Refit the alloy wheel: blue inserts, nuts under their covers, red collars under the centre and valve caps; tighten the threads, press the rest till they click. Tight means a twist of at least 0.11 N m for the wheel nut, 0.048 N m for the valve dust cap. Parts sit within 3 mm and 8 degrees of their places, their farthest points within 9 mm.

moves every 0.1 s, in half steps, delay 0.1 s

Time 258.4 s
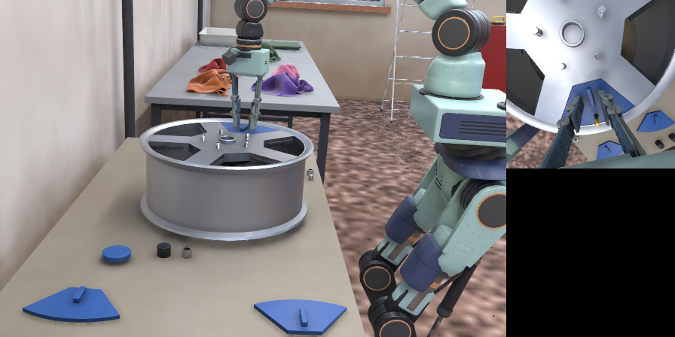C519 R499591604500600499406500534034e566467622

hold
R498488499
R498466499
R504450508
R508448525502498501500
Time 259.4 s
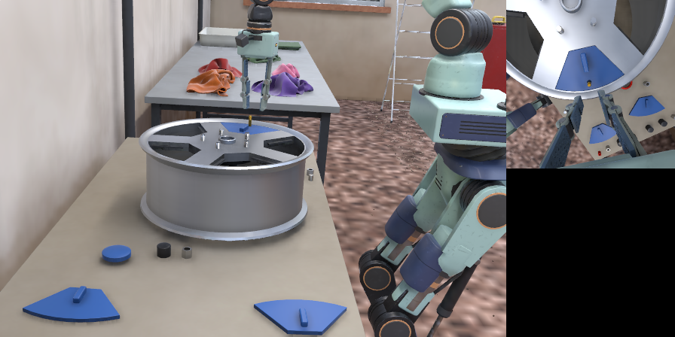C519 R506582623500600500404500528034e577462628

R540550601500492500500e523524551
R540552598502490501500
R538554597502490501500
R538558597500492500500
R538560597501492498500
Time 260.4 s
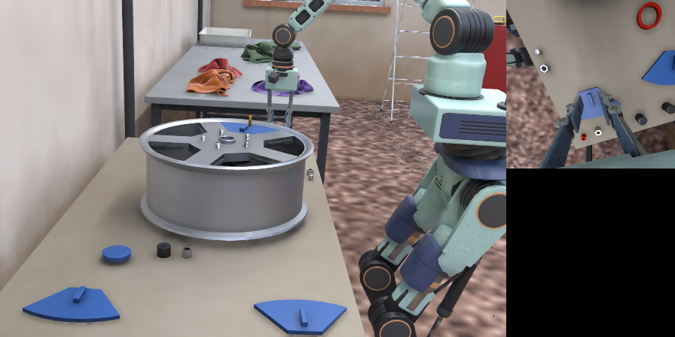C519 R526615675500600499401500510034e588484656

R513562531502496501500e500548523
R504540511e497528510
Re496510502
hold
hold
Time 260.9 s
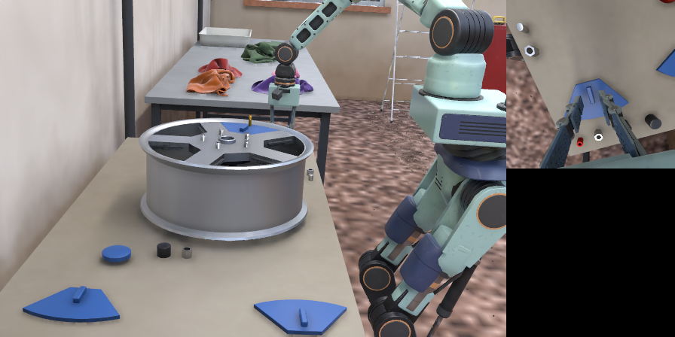C519 R529626682500600500400500508034e588495662

hold
R500518503
R502534507501500498500
R502536504
R500528503
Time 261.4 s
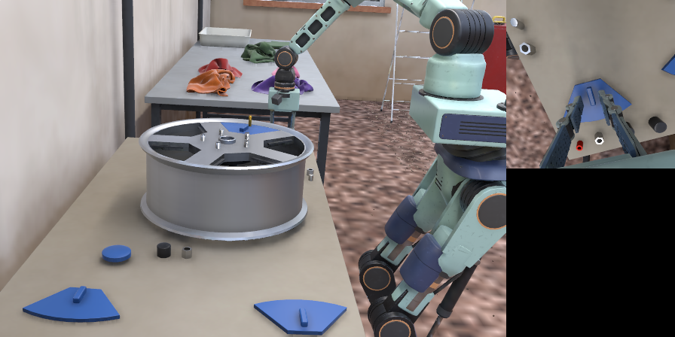C519 R529631682501600500400501508034e587498662

R500520500
R500512500
hold
hold
hold
R500500500500500500466
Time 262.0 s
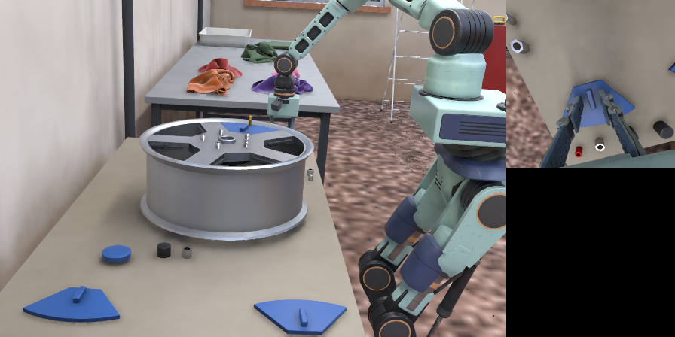C519 R529635682500600500400500508034e585501663

hold
hold
hold
hold
hold
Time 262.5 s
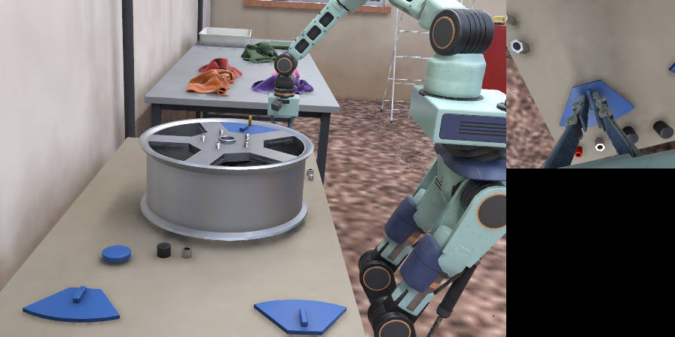C519 R529635682500600500400500508011e585501663

hold
hold
R500486500
R500462500
R497430498500494500500
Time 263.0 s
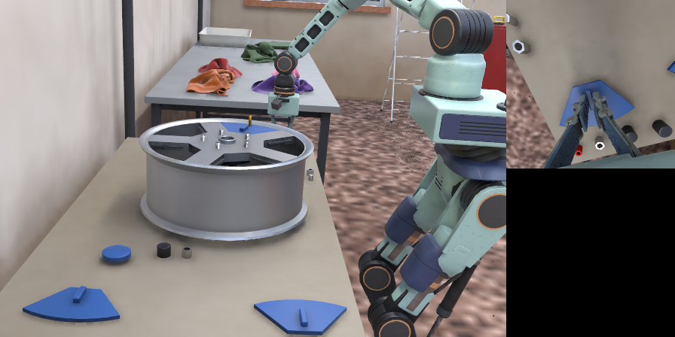C519 R529633682500600500400500508011e586500662

R494402495500486500500
R488386486500480500500e532434482
R478388470498476499500
R465394454498474499500
R453406437498474499500
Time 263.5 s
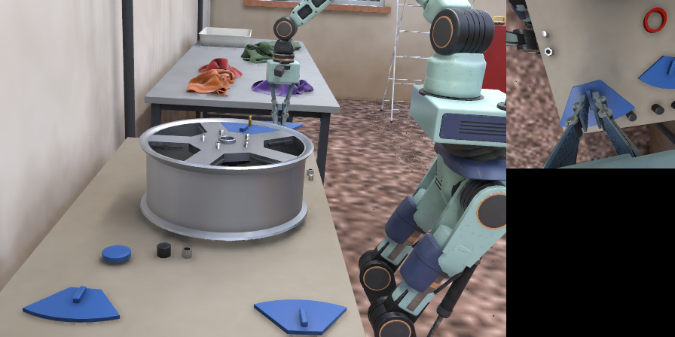C519 R525605677500600501400500491011e592484658

R446422426498472499500
R438436417500472500500
R432448412500474500500
R430458408500474500500
R430468405498472499500
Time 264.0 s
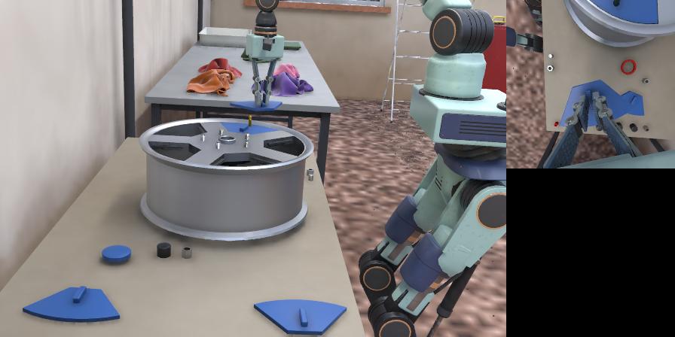C519 R509586655500600501406501466011e586474648

R428474401499472502500e449510474
R426480400499474502500
R428484401500474500500
R426486400500472500500
R428490401499472502500
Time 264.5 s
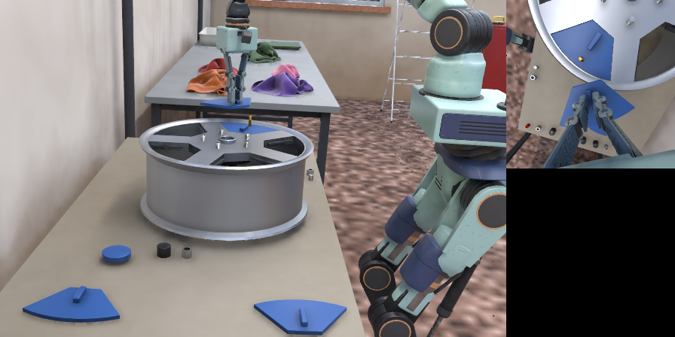C519 R490580628501600500418501443011e571476639

R428490401499474502500
R428494401500474503500
R428502401502474501500
R431510410500478500500e437550445
R448520430499484502500e451548459
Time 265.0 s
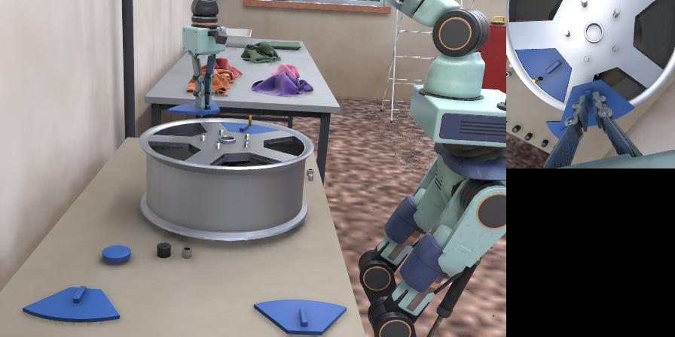C519 R470579601501600500434501425011e553485625

R470532461500492503500
R490528484
R497512495499500502500
R500502500
hold
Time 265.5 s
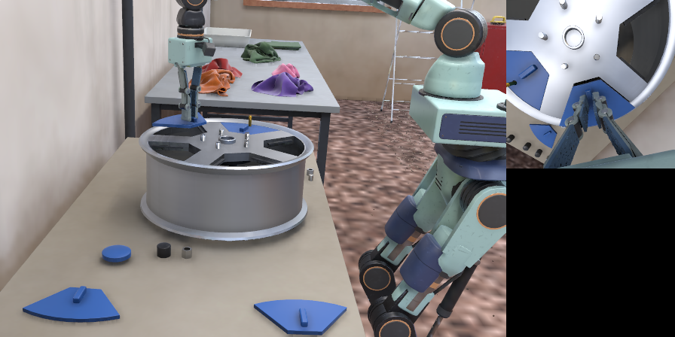C519 R464584593500600500439500421011e546493618

hold
R502512501
R503524500
R501526498
R500518500
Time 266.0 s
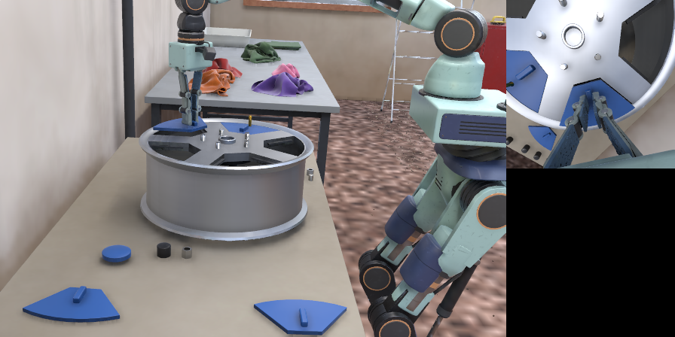C519 R465588594500600500439500421011e545494618

R500516500
R500518500
R500520500
R500520500
R500528500
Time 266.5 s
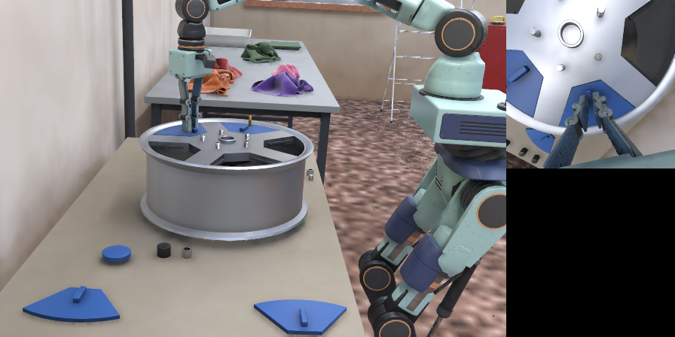C519 R465591594500600500438500421011e545496618

R500536500
R500542500
R499544502
hold
R499546502
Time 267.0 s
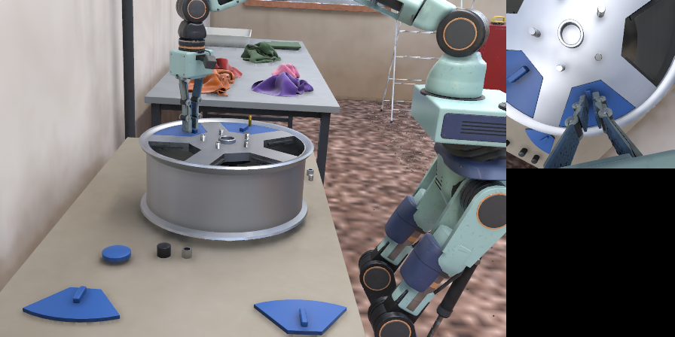C519 R465591593499600500438500421011e544496618

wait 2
R499530502
R499514502
R499504502
R499496502
hold
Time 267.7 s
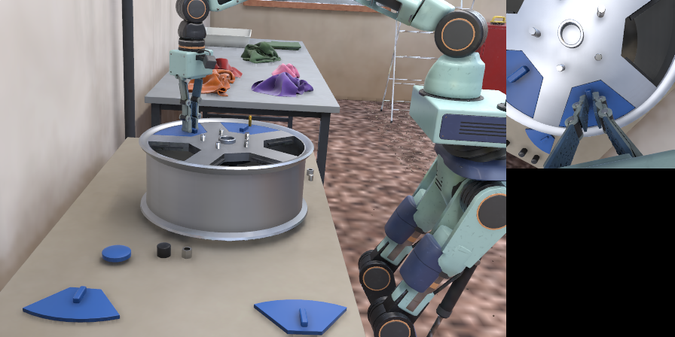C519 R465591594500600500438500421011e545496618

R499494502
hold
hold
R499494502500498497523
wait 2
R501502498500500500500
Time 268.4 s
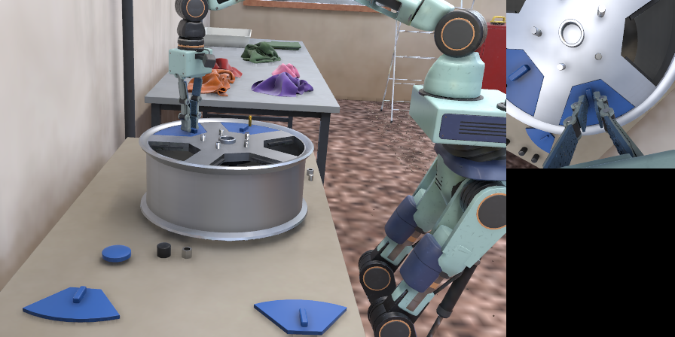C519 R464591594500600500439500421020e545495618

hold
hold
R500490500
R500472500
R506460487500502500500
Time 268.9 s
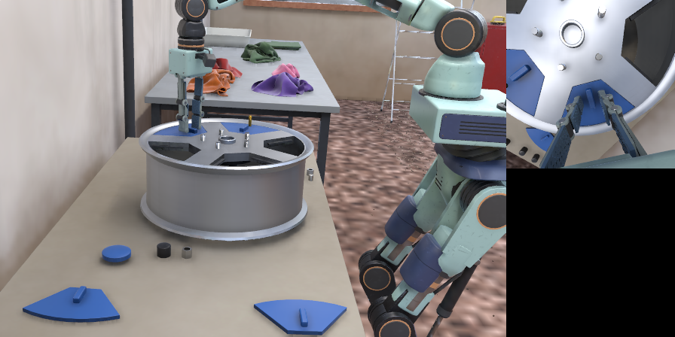C519 R465591594500600500439500421034e545495618

R516462464500504500500
R530472434500508500500e508470486
R539482409500514500500
R546490394500518500500
R550496389498520499500
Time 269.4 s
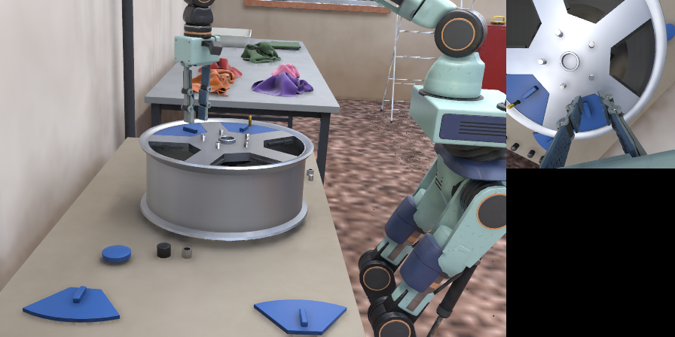C519 R470582581500600500434500425034e547487615

R550500389498520499500
R550502389498520499500
R550504389500518500500
R550506389500518500500e494490447
R549506388498520499500
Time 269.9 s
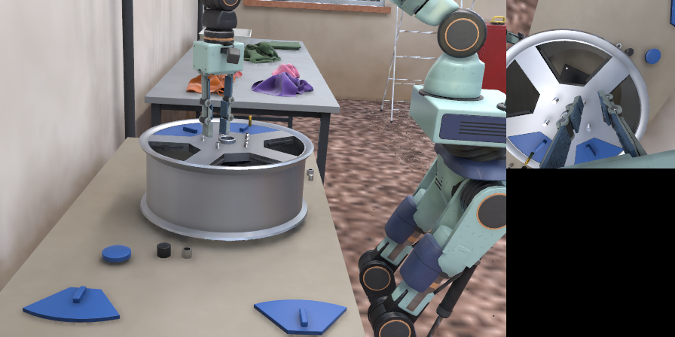C519 R484582550500600500421500438034e548479600

R549508388498520499500
R550508389500520500500
R550510389500520500500
R550512389498520499500
R547514389498520499500
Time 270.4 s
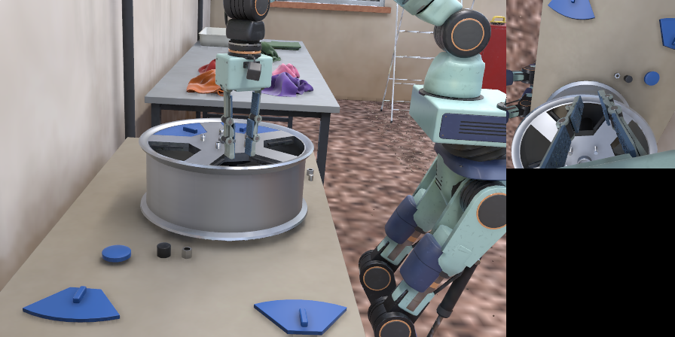C519 R498584520500600501411500454034e547478582

R549518391499520502500
R549522391499518502500
R548526392500518500500e503530423
R546532394500520500500e502540420
R545540395499520502500
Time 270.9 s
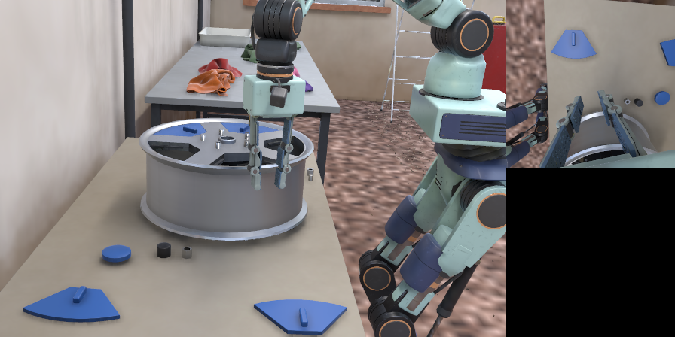C519 R511589490501600501404501471034e547483560

R544548400499518502500
R542562406499518502500
R540578414497520500500
R531590432497518500500
R521602455499516502500
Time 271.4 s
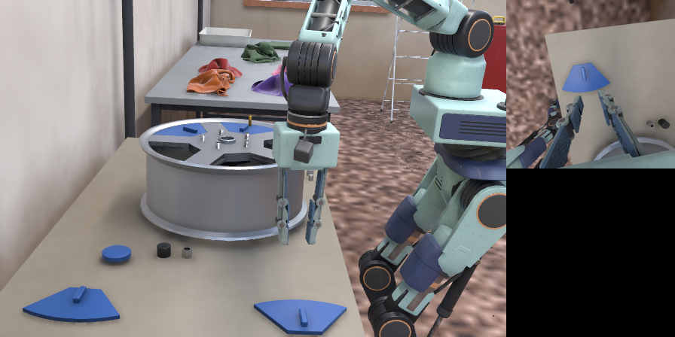C519 R523604463501600501401501490034e551498537

R510598475499512502500
R502576491
R499548502497502500500
R499520502
hold
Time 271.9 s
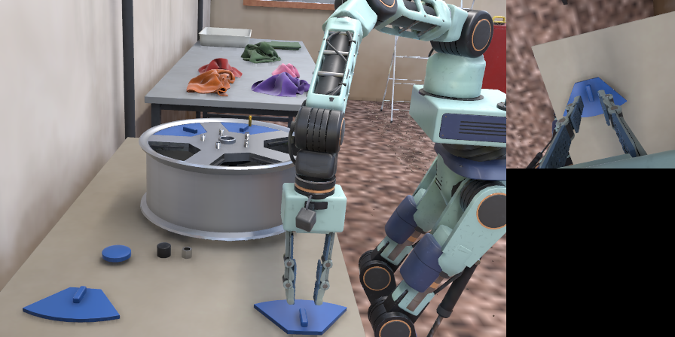C519 R526626457501600500400501499034e553513528

hold
R502516501
R503532502500502500500
R503536502
R500528500
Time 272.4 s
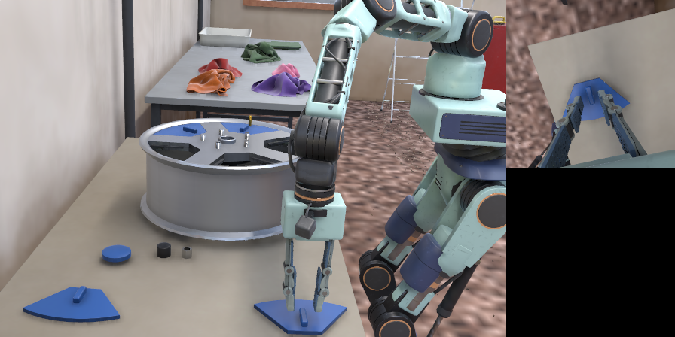C519 R526630457501600500400501499034e553516528

R501518498
R501510498
R500504500
hold
hold
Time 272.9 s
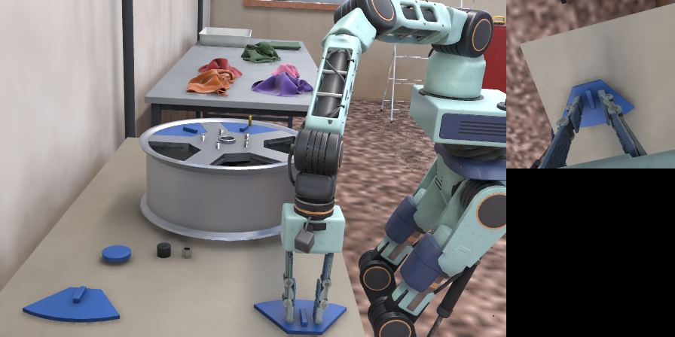C519 R526634457500600500400500500034e553519527

hold
R500500500500500500466
hold
hold
hold
hold
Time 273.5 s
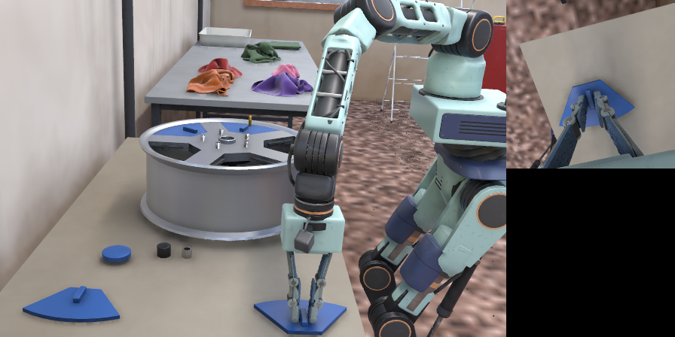C519 R526634457500600500400500500012e553519527

hold
hold
hold
R500486500
R500460500500502500500e495474509
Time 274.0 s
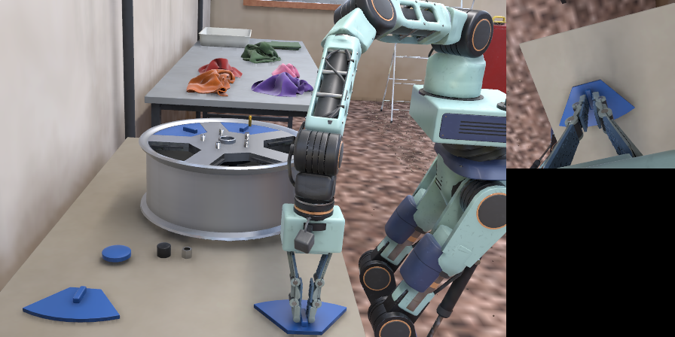C519 R526635457500600500400500500011e553519527

R498426503500522500500e496450515
R494400508500556500500e503426518
R488390518500580500500e508414522
R478390534501594498500e510412529
R467400551501602498500e509418537
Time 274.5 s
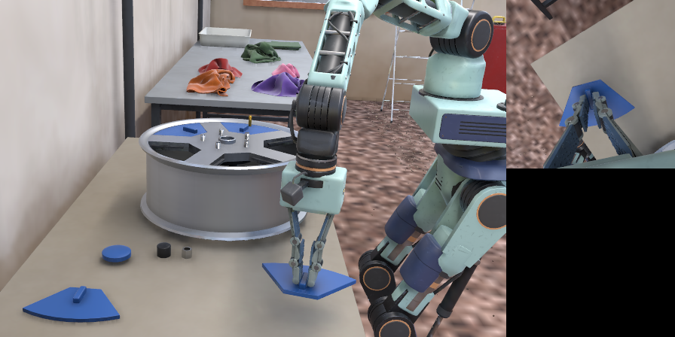C519 R526617458500600499404500527011e553503531

R459414567501604498500e508424545
R453428578501604498500e507432546
R446438587502604501500e505440548
R443454590502602501500
R441464594500602500500
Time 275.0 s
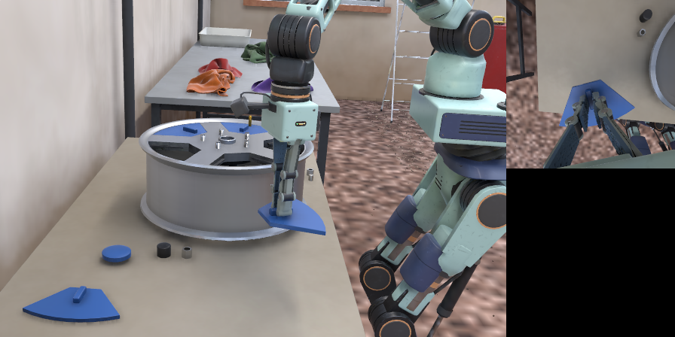C519 R514592477500600500476500597011e556482544

R442470595500602500500
R440476598501602498500
R440482598501600498500
R440488598502600501500
R440490601502602501500
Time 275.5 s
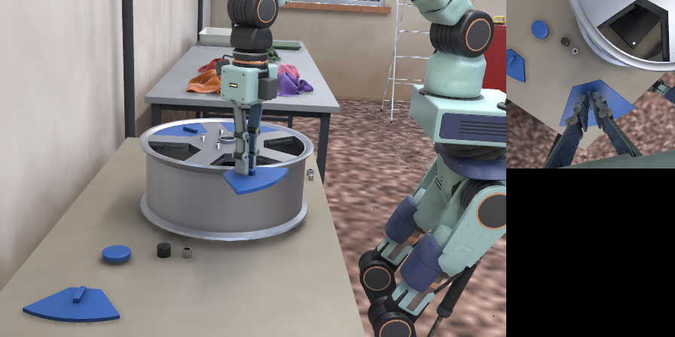C519 R499584500501600500559500581011e556474554

R441490599502602501500
R437490601502602501500
R437492601502602501500e483510528
R439494599502604501500
R440496598502602501500
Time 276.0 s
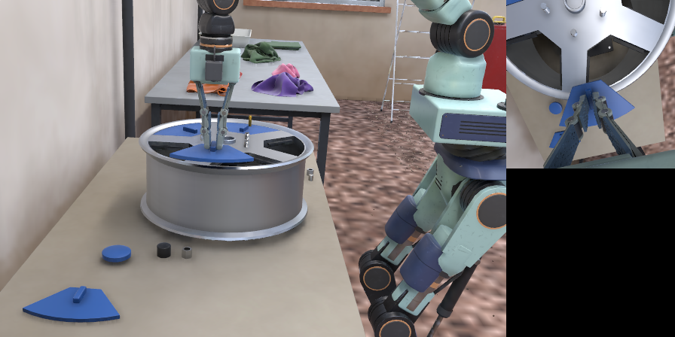C519 R481581530500600500599500488011e554474561

R440498598500596503500
R441502596500584503500
R453508578502560501500
R471516549502530501500
R484514526502510501500
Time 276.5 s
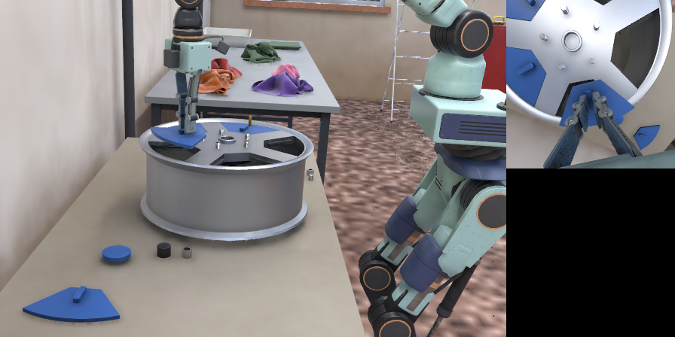C519 R466582555501600500560499420011e547481567

R494506508
hold
R501500498
hold
R500504497
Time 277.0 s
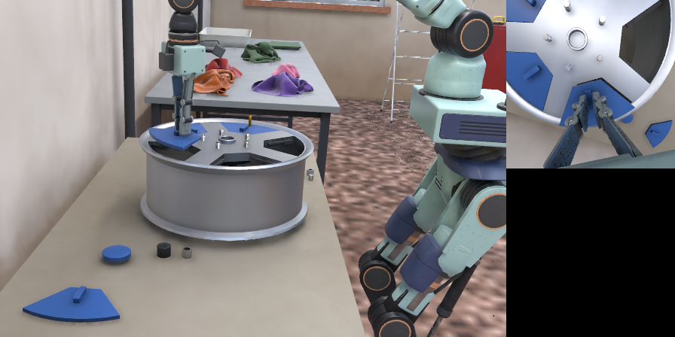C519 R463584559500600500556500417011e545483568

R500514490
R500520487499498502500
R501518493
R500514500
R500512500
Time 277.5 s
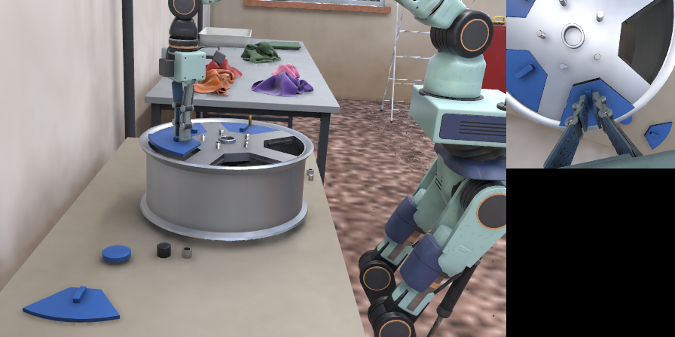C519 R464587557500600500557500418011e545485567

R500514500
R500516500
R500520500
R500520500
R501522498
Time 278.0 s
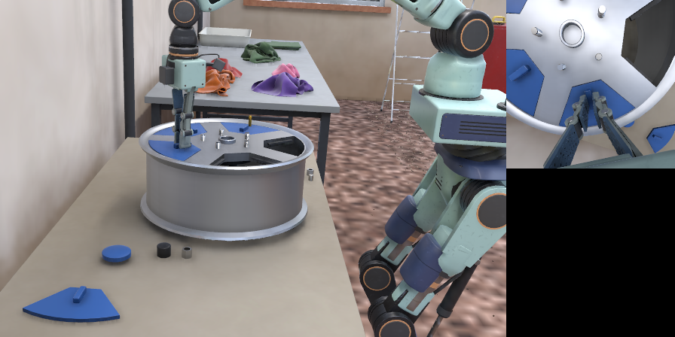C519 R463591557499600500557500418011e544486567

R501532498
R501538498
R500544497
R500546497
hold
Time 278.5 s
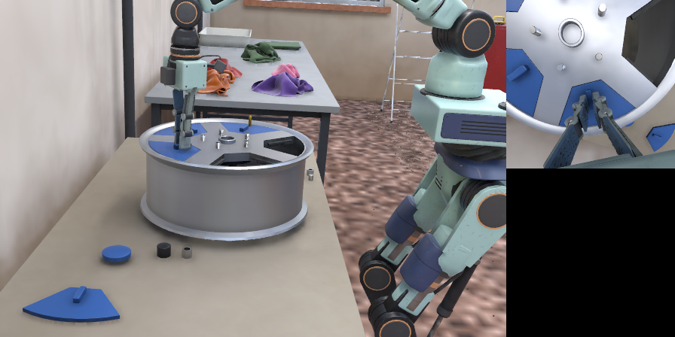C519 R464591557498600499557501418011e543487567

R500544497
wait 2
R500528497
R500514497
R500502497
R500496497
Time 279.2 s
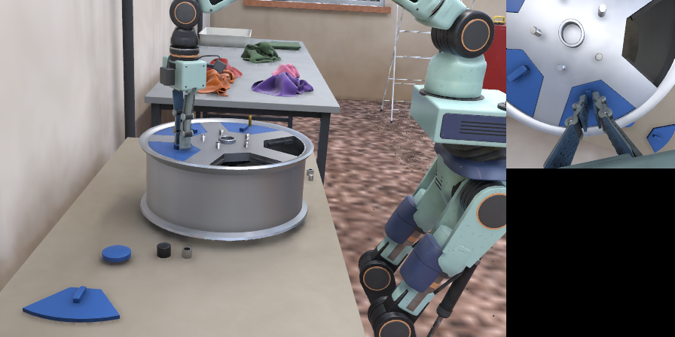C519 R464592557499600500557500418011e544487567

R500494497
hold
hold
R500494497500500497525
hold
hold
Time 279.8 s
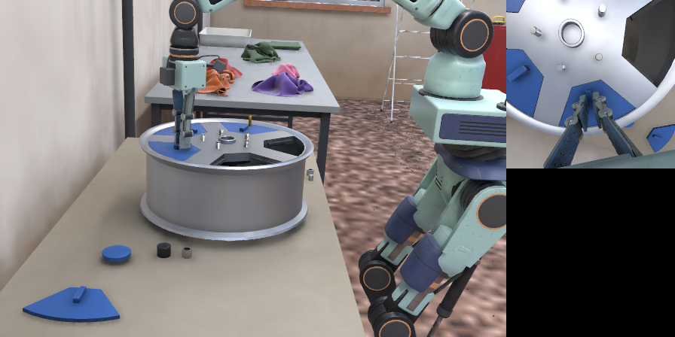C519 R464591557499600500557500418011e544486567

hold
hold
hold
R500488500
R500470500
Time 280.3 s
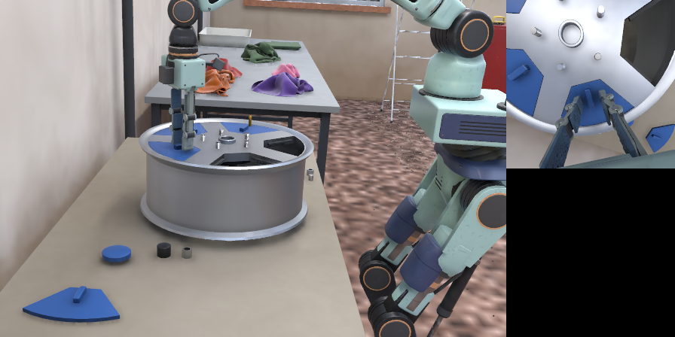C519 R464591557500600500557500418036e544487567

R513458513500496500500
R534460535500488500500
R555466562500478500500e542426541
R574476580500468500500
R586484591500460500500
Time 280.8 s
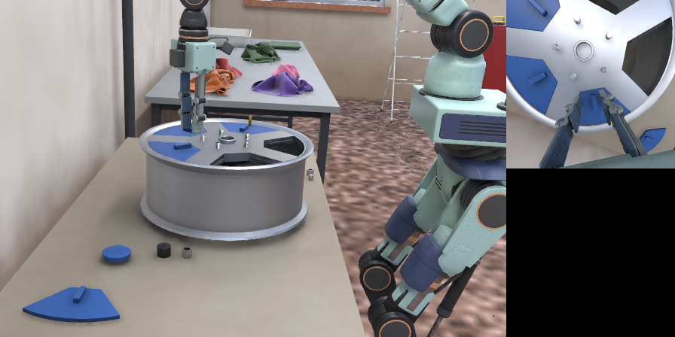C519 R470582564499600500564500423036e550475571

R590490592500458497500
R590496592500458497500
R587500593500458497500
R590500592500456497500
R589500591501458498500
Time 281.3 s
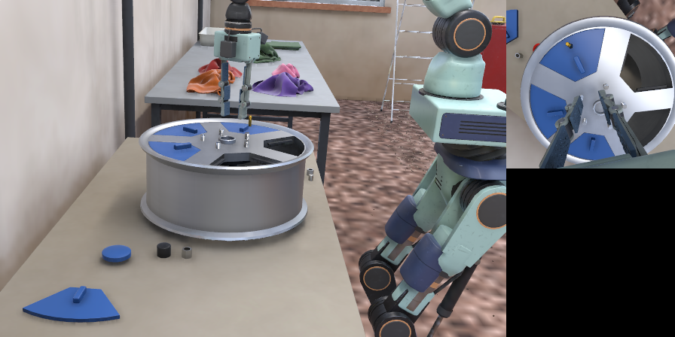C519 R491579587499600499587501450036e565458586

R590504592501458498500
R589506594500458497500
R589512594500456497500
R587518590501456498500
R585526589501456498500
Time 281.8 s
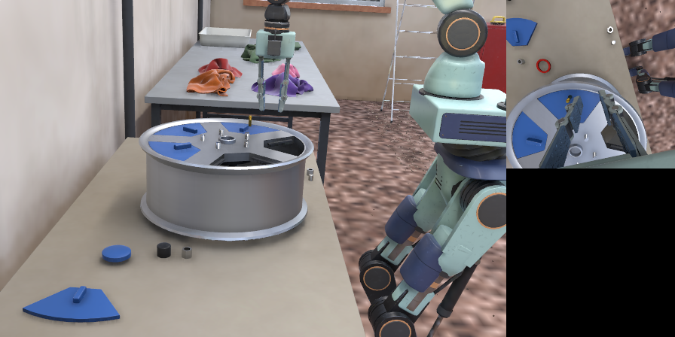C519 R518581615499600499600501492036e579450598

R585536589501456498500
R582550586501458498500
R574562577501458498500e505522571
R566578568501456498500e493534579
R555594556500458500500e479548581
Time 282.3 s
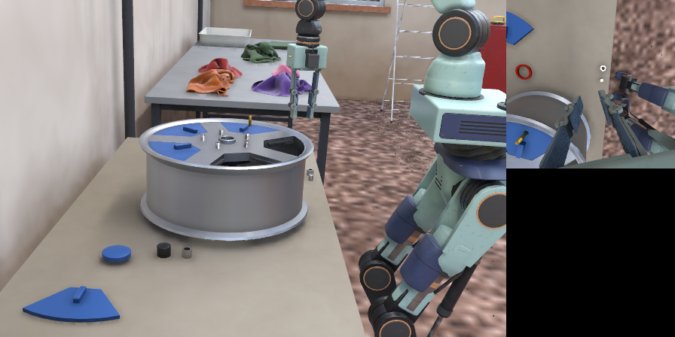C519 R538591637499600500596501528036e584451614

R539608541500460500500e465564577
R523614526501462498500e451576568
R513606513501470498500e448574553
R503582502502484501500
R500550500502494501500
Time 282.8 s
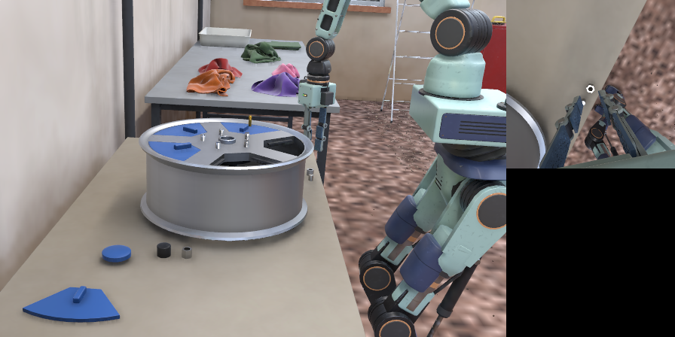C519 R550621649501600499578500563036e575468634

R500518500
hold
hold
R498516499
R498532499500502500500
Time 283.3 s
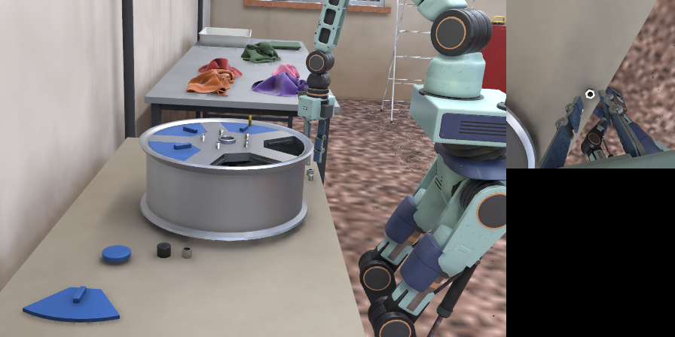C519 R550627649500600500576500565036e571474636

R497536500
R499528502
R502518501
R500512500
hold
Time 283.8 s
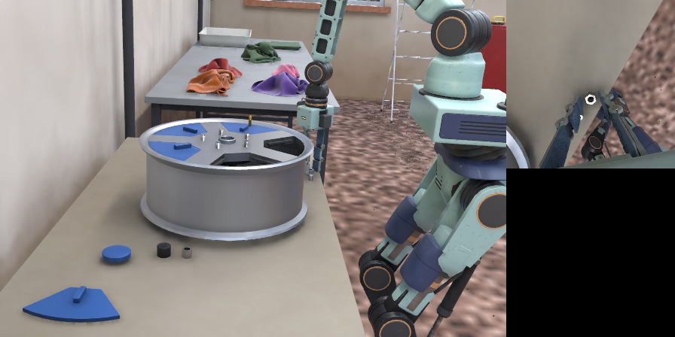C519 R550635649500600500577500564036e567480638

hold
hold
R500500500500500500464
hold
hold
